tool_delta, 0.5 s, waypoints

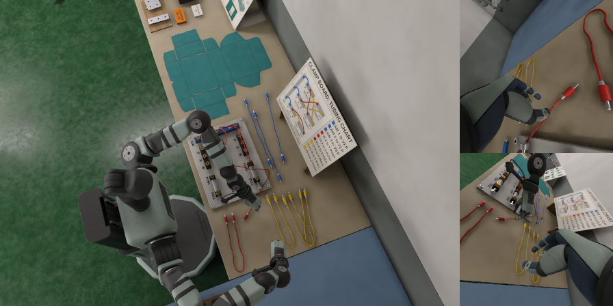R 116 1421 107, 0 100 1, 11 -1 99, 13, tips 13 22 105, 13 58 106, 5 36 63, -8 34 55. L 38 1555 305, 0 100 0, -80 0 60, 13, tips 13 -22 104, 13 -58 105, 6 -37 62, -8 -33 56. Base. Camera 2408, -4 94 34, 100 4 0

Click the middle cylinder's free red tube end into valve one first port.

R500500500500500500501t500500500i500500500m500500500r500500500 L465569376488482497499t500500500i500500500m500501500r500499499 B500500500
